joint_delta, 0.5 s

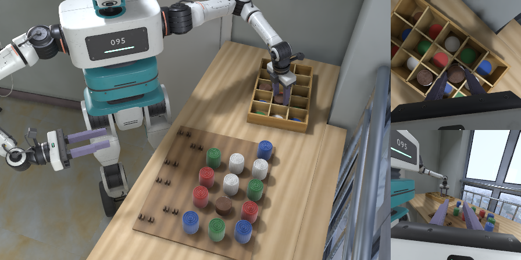R joints 66 69 -90 103 -1 58 -114, 398 -114 1040, -3 100 0, 100 3 0, 44. L joints 107 116 -118 106 -112 81 96, 215 633 847, -4 19 -98, 98 20 0, 54. Torso joints 378. Base. Camera 1249 -84 1935, -65 21 -73, 31 95 0

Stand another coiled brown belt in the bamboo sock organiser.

L515497503419606494405497 B500500500
